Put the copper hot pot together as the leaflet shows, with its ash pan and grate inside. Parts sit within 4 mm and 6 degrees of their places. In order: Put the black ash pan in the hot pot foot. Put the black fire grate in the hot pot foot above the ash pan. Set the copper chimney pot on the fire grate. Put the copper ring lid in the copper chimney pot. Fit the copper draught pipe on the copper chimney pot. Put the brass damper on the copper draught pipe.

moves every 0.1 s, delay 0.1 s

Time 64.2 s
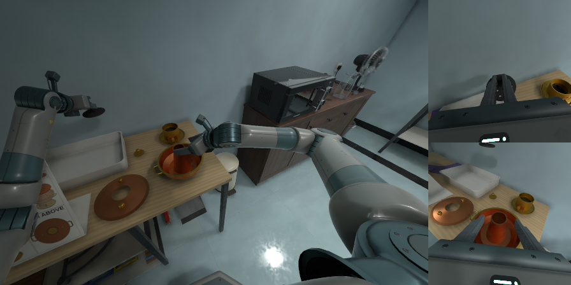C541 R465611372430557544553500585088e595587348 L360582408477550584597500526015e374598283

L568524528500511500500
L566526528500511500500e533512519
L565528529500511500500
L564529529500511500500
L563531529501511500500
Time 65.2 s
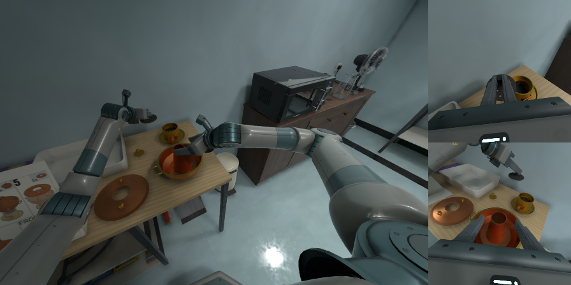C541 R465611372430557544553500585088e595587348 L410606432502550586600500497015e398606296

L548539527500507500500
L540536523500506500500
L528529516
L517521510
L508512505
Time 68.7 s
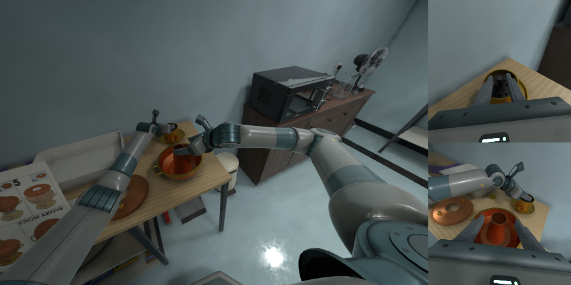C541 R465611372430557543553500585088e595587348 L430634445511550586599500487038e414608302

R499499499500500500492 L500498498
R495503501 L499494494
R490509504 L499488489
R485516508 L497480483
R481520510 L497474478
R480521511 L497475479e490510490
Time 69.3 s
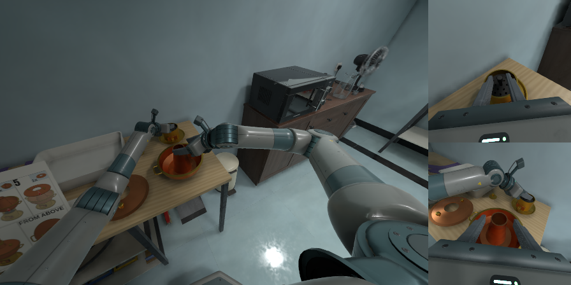C541 R462613373430557543553500585080e593588348 L430631442511550586599500487038e412609300

R482519510 L498480483e493507493
R486515507 L499487489
R490510505
R494506502
hold
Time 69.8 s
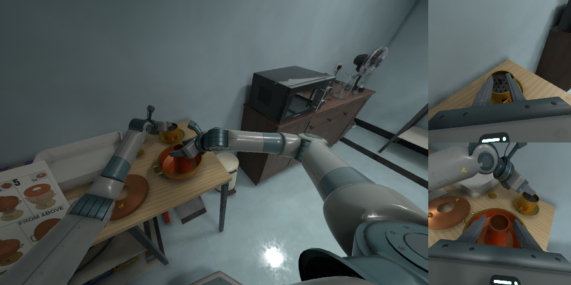C541 R456620377430557543553500585080e587593348 L429624437511550586599500487038e409612297

hold
R500499499500500500460
R500499499500500500460
R500499499500500500460
R500499499500500500490
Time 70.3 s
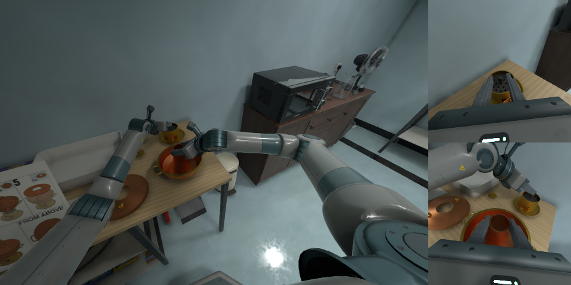C541 R455621377430557543553500585055e586594348 L429624437511550586599500487038e409612297

R500499499500500500490
R500499499500500500490
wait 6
L501499499
hold
hold
L500499499
hold
hold
L495495492501500500540
R499498500 L488490484502502501500
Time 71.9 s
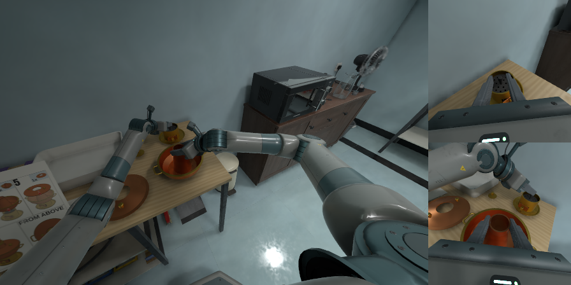C541 R455621377430557543553500585055e586594348 L429625437511550586599500487038e409612297

R498492502 L478482469503505502500
R495485506 L471475457503509503500
R487475517501497500500e489478511 L465470448502510504500
R479466527501494500500 L463469442500510504500
R474460538501493501500 L463467439497508503500
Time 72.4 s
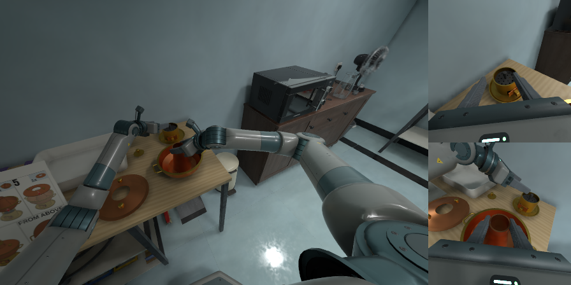C541 R454619379430558542553501585055e585591349 L421618426515548586598503481078e397615288

R471459546501495501500 L463468438494505503500
R470460553 L464469438492502502500
R470462556502501500500e460471515 L464469438490500502500
R471463558501504500500e457473513 L463468438490497501500
R473464560501507500500e454474511 L463467437490495500500
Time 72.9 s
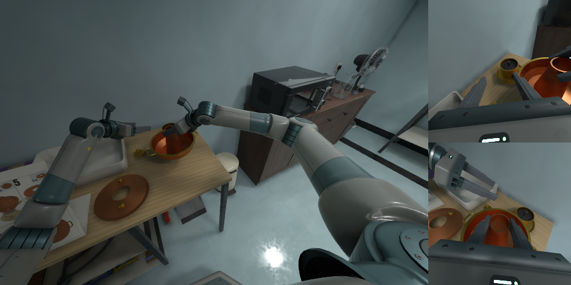C541 R443606397427558537547501589055e575579356 L407607403518554582597505475078e377612275

R476465562501510501500e452475509 L463467437491493499500
R479467564501512501500 L463466438493491498500
R481473566501514501500 L463465438496489498500
R483479567501516501500 L464464440499488498500
R485487563501516501500 L465465443503487498500
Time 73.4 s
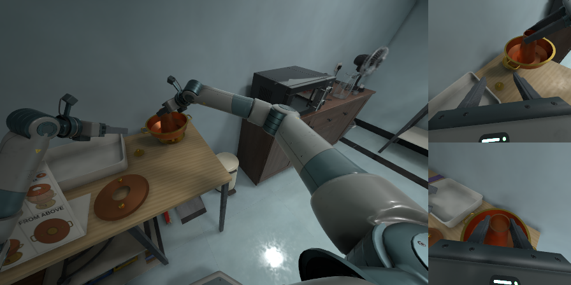C541 R433594422432558546557501582055e557569359 L393594379511562578599502484078e363605263

R487494555501515500500 L467467448506488498500
R491500540 L474473459505490498500
R494503525500506500500 L482479470504494499500
R498503512 L490487482
R501501505
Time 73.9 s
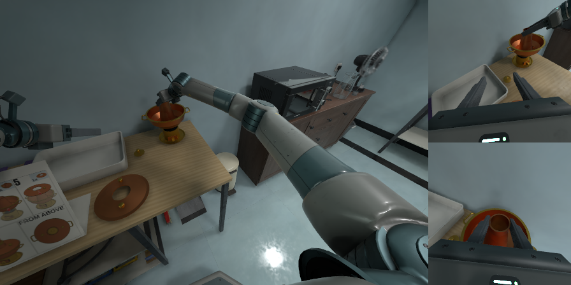C541 R428593443441557557570500572055e539565358 L381583361501558582600500498078e354602249

hold
L501497498
R502497498
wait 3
R503496498 L503498499
R504496498
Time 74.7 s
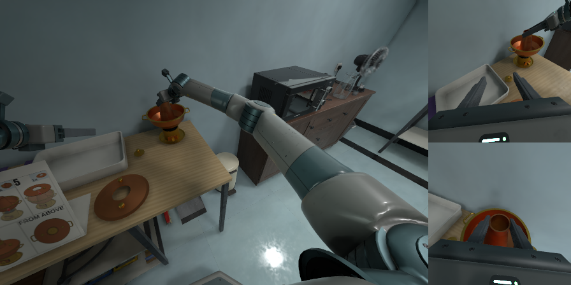C541 R427594445442557557570501571055e537566358 L379582358501557582600500499078e353601247

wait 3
R502496498
hold
hold
R502502498
R502508498501500501500 L502498499
R501514498
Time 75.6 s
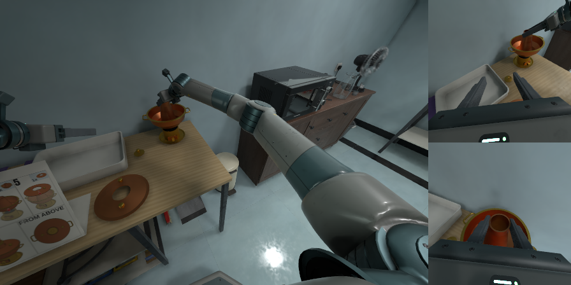C541 R428594445442557557570500571055e538566358 L380582358501557582600500499078e353601248

R501516498
R501514498
R502513498
R502511498
R502508498
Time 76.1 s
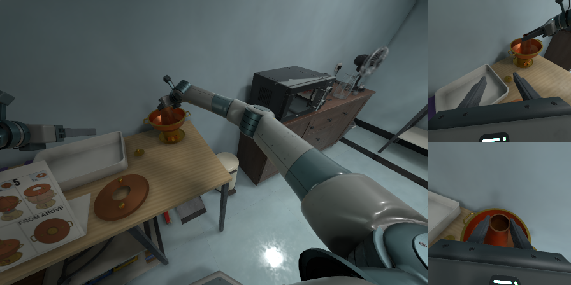C541 R427601445441557558570501571055e538570357 L380581359501557582600500499078e353601248

R502504498
hold
hold
hold
R502499499500500500525
hold
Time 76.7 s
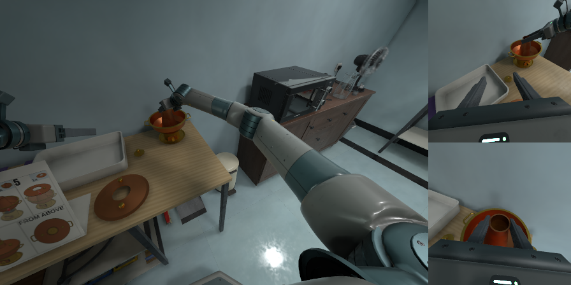C541 R427604445441557558570500571055e538572357 L380581359501557582600500499078e353601248

hold
hold
R504498496
R509490491
R518478482
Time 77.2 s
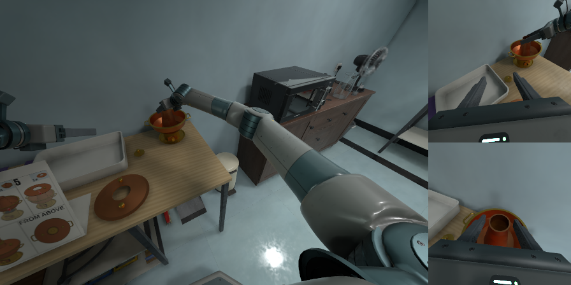C541 R427604445441557558570500571080e538572357 L380582359501557582600500499078e353601248

R527465473
R525467461500496500500
R513481449501489501500e540499503
R496502440500482502476e532507500
R482518435500477502500
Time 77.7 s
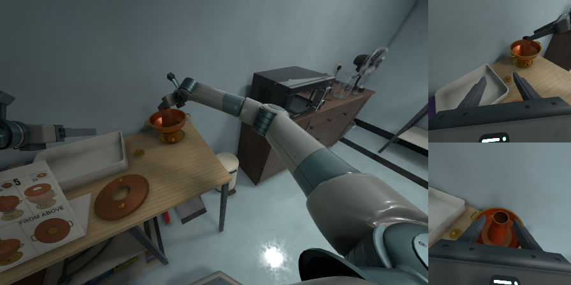C541 R434595436441556557569500572080e551569359 L380581359501557582600500499078e353601248

R473525434500475501500
R469529433500473501500
R468531434500473500500
R468531434500473500500
R467531435500473500500
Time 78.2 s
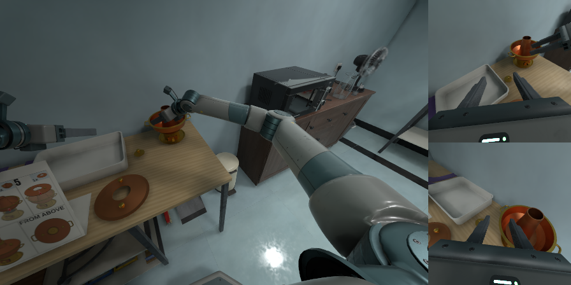C541 R425604410424555535542500591056e557576359 L380582359501557582600500499078e353602248

R467530436500473500500
R468530437500473499500
R469529438500473499500
R470529439500473499500
R472529441500473499500
